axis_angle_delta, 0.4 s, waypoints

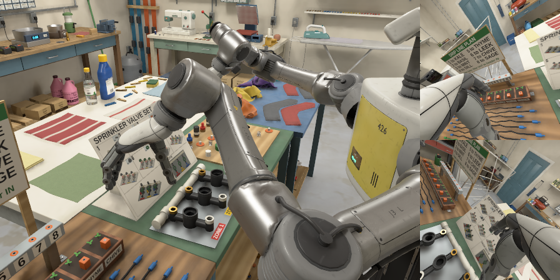R 550 -296 1150, 0 0 -100, 100 0 0, 104, tips 9 -10 133, 25 112 135, 7 113 135, -11 113 131. L 677 128 1178, 0 0 -100, -100 0 0, 104, tips 9 10 133, 25 -112 135, 7 -113 135, -11 -113 131. Base. Camera 560 716 1567, -4 -89 -46, -100 4 1

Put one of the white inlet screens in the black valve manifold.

right position: 0.0 0.0 0.0; rotation: -0.62 -0.79 0.00 0.1; gripper: 7.7; index: -0.8 0.0 -0.1; middle: -0.1 -6.1 -3.8; ring: -0.1 -6.2 -2.8
left position: 0.0 0.0 0.0; rotation: -0.66 -0.76 0.00 0.1
